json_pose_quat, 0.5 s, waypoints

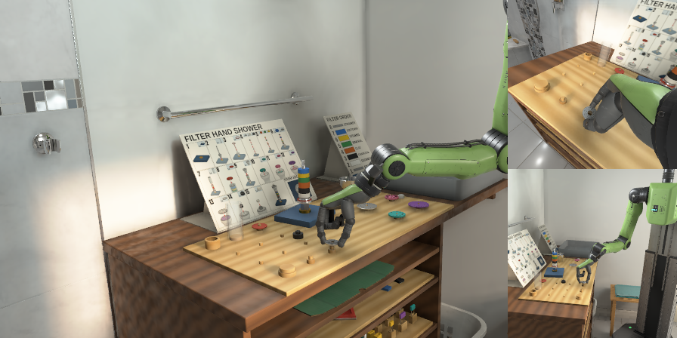R 489 -246 39, 25 28 -93, 76 -65 1, 15, tips 15 25 124, 16 66 126, 7 43 70, -10 40 61. Base. Camera 770 711 427, -11 -97 -21, -99 13 -6
{"arm": {"position": [0.489, -0.246, 0.039], "rotation": [0.078, -0.891, -0.412, -0.177], "gripper": 0.015, "thumb": [0.015, 0.025, 0.124], "index": [0.016, 0.066, 0.126], "middle": [0.007, 0.043, 0.070], "ring": [-0.010, 0.040, 0.061]}, "base": [0.000, 0.000, 0.000]}

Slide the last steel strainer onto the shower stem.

{"arm": {"position": [0.478, -0.344, 0.118], "rotation": [0.049, -0.950, -0.246, -0.187], "gripper": 0.000, "thumb": [0.016, 0.035, 0.121], "index": [0.017, 0.055, 0.123], "middle": [0.007, 0.043, 0.065], "ring": [-0.010, 0.041, 0.057]}}
